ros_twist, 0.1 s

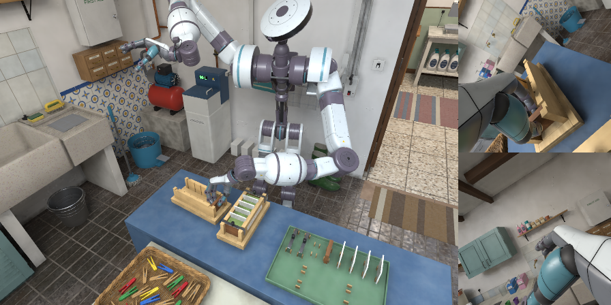R 473 -581 668, 68 -67 -30, -55 -73 39, 119, tips 21 -14 152, 30 130 154, 6 130 155. L 648 -174 81, 33 -13 -93, 29 96 -3, 10, tips 21 -43 153, 30 -73 154, 6 -74 154. Base. Camera 1494 212 1024, -76 -28 -58, -31 95 -5

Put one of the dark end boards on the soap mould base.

right_twist: {linear: {x: 0.000, y: 0.000, z: 0.000}, angular: {x: 0.00, y: 0.00, z: 0.00}}
right_gripper: {position: 0.119}
right_thumb: {thumb_x: 0.000, thumb_y: 0.000, thumb_z: 0.000}
right_index: {index_x: 0.000, index_y: 0.000, index_z: 0.000}
right_middle: {middle_x: 0.000, middle_y: 0.000, middle_z: 0.000}
left_twist: {linear: {x: 0.000, y: 0.000, z: 0.000}, angular: {x: 0.00, y: 0.00, z: 0.00}}
left_gripper: {position: 0.014}
left_thumb: {thumb_x: -0.002, thumb_y: 0.025, thumb_z: 0.002}
left_index: {index_x: 0.000, index_y: -0.022, index_z: 0.002}
left_middle: {middle_x: -0.001, middle_y: -0.019, middle_z: 0.002}
cmd_vel: {linear: {x: 0.000, y: 0.000}, angular: {z: 0.00}}
